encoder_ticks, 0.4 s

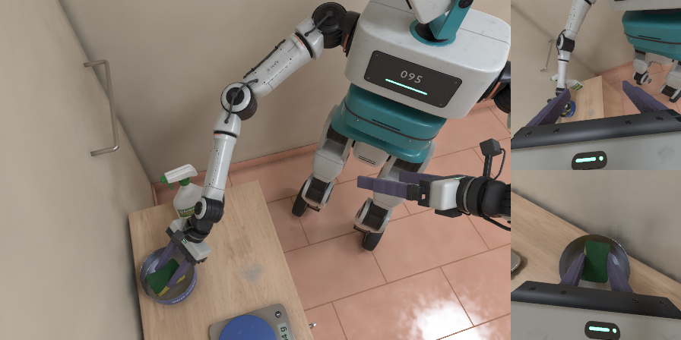R joints 65 29 -88 44 -142 37 65, 741 -380 52, 65 -24 -72, -35 -94 0, 50. L joints 71 36 -42 101 116 -92 109, 396 39 424, -22 -73 -65, -70 58 -42, 128. Torso joints 384. Camera 865 -33 1089, -46 -24 -86, -47 88 1
2783,2381,1046,2551,436,2474,2789,50,2858,2453,1573,3199,3368,1004,3285,128,384

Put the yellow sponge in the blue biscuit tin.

2765,2347,1046,2486,435,2441,2787,76,2857,2454,1573,3199,3368,1005,3284,128,384
